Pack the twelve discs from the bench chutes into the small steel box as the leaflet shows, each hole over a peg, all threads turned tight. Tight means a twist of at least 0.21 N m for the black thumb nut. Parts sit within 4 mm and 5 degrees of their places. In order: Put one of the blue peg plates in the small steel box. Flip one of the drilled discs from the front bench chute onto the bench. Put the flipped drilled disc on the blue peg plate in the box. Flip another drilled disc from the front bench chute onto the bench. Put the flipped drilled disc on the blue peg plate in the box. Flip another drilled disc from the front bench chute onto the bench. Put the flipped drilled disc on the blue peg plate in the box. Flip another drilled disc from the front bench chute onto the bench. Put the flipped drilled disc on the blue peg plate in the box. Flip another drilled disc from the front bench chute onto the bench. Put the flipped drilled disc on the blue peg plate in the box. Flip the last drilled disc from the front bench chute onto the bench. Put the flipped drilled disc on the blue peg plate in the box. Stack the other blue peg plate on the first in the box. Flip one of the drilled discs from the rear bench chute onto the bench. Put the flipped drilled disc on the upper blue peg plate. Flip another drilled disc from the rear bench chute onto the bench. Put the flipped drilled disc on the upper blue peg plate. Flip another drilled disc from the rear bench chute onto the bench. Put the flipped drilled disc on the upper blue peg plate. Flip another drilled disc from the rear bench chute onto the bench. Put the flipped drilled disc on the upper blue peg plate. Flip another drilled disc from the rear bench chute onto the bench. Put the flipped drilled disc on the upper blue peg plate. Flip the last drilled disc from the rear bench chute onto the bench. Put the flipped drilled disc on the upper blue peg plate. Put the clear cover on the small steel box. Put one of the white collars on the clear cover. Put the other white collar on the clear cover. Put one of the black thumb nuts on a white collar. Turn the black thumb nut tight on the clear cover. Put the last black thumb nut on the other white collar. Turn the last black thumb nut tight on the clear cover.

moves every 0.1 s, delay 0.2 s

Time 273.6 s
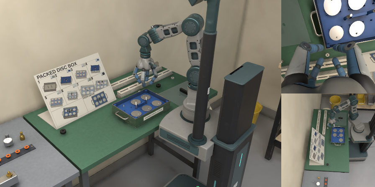C531 R507735668501600498403501524047t500467658i534500658m500533657r467500658e565639639

R512502556501497500500e495511525
R512502556501497500500
R512502556501496501500
R511503556501496501500
R511503556501497500500
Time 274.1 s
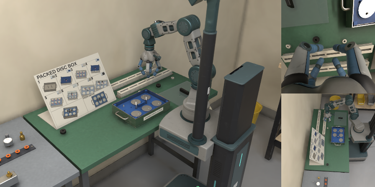C531 R515736701501600499401501517047t500467658i534500658m500533657r467500658e560645654

R512502556501497500500
R511502556501496500500
R511502556501496500500
R510502555502497500500
R510502554502497500500
